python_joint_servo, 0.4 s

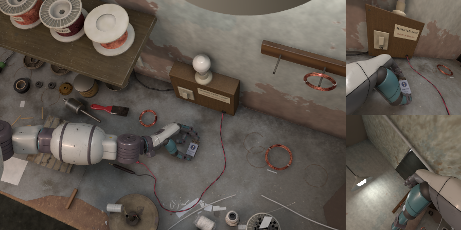R joints 84 38 -18 115 -94 60 -100, 610 -64 791, -10 98 -17, 97 13 21, 119, tips 21 -14 152, 30 130 154, 6 130 155. L joints -17 51 15 110 7 -36 115, 538 612 18, 66 -27 -70, -39 -92 0, 39, tips 23 -16 153, 22 -97 155, 8 -54 90. Torso joints 516. Camera 669 187 1417, -13 37 -92, 99 0 -14
right.servo_j([1.471, 0.655, -0.306, 2.015, -1.644, 1.052, -1.747])
right.gripper.move(0.119)
right.move_thumb(0.021, -0.014, 0.152)
right.move_index(0.030, 0.130, 0.154)
right.move_middle(0.006, 0.130, 0.155)
left.servo_j([-0.295, 0.884, 0.269, 1.911, 0.114, -0.626, 2.015])
left.gripper.move(0.039)
left.move_thumb(0.023, -0.016, 0.153)
left.move_index(0.022, -0.097, 0.155)
left.move_middle(0.008, -0.054, 0.090)
torso.move(0.516)

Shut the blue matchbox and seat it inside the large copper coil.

left.servo_j([-0.293, 0.882, 0.268, 1.911, 0.111, -0.627, 2.015])
left.gripper.move(0.011)
left.move_thumb(0.022, -0.031, 0.152)
left.move_index(0.022, -0.085, 0.153)
left.move_middle(0.008, -0.054, 0.085)
